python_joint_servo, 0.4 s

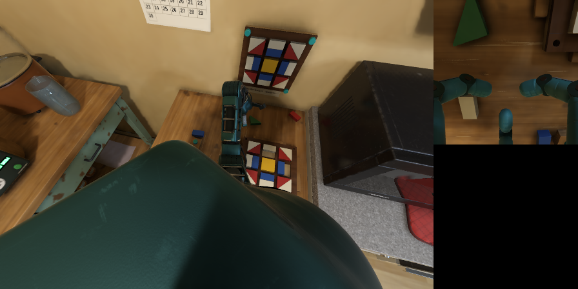R joints -52 32 95 -26 -95 -148, 424 359 61, 0 0 -100, -99 -17 0, 40, tips 0 -28 136, 24 14 136, -24 14 136. Torso joints 656. Base. Head 54 62. Camera 68 52 672, 27 37 -89, 81 -59 0
arm.servo_j([-0.901, 0.567, 1.652, -0.447, -1.654, -2.578])
arm.gripper.move(0.040)
arm.move_thumb(0.000, -0.028, 0.136)
arm.move_index(0.024, 0.014, 0.136)
arm.move_middle(-0.024, 0.014, 0.136)
torso.move(0.656)
base.move(0.000, 0.000, 0.000)
head.move(0.937, 1.089)

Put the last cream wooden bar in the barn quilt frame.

arm.servo_j([-1.020, 0.776, 1.176, -0.503, -1.455, -2.366])
arm.move_middle(-0.025, 0.014, 0.136)
